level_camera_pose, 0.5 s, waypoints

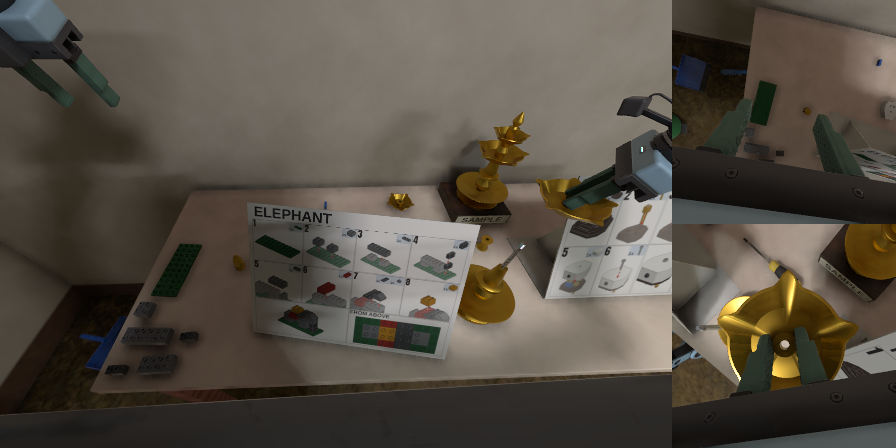R 436 317 344, -32 91 24, 59 -1 81, 23. L -386 165 407, 0 95 31, 100 0 -1, 64. Base. Head -3 49. Camera 597, 0 75 66, 100 0 0
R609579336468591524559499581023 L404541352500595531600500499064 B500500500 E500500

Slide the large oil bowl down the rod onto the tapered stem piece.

R607583335466591523555500583000 L404541352501595531600500499064 E499500
